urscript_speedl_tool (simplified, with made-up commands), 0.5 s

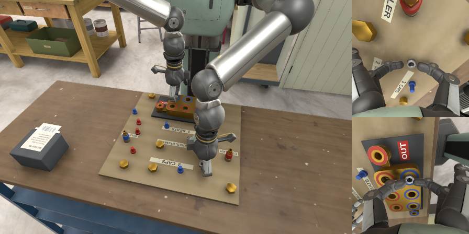R -12 556 671, 1 100 2, 26 -2 97, 13, tips 0 -18 129, 23 93 137, 0 13 130, -23 93 137. L 74 599 371, -1 100 2, 16 2 -99, 26, tips 0 23 129, 23 -103 129, 0 -21 130, -23 -103 129. Base. Camera 618, -1 71 70, 100 2 0

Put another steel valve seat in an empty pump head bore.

right: speedl(in_tool([0.000, 0.000, 0.004, 0.00, 0.00, 0.00]), a=5)
right: rq_move(233)
right: set_thumb([0.000, 0.000, 0.000])
right: set_index([0.000, 0.000, 0.000])
right: set_middle([0.000, 0.002, 0.002])
right: set_ring([0.000, 0.000, 0.000])
left: speedl(in_tool([0.000, 0.000, 0.000, 0.00, 0.00, 0.00]), a=5)
left: rq_move(209)
left: set_thumb([0.000, -0.006, 0.000])
left: set_index([0.000, 0.000, 0.000])
left: set_middle([0.000, 0.006, 0.000])
left: set_ring([0.000, 0.000, 0.000])
set_base([0.000, 0.000, 0.000])
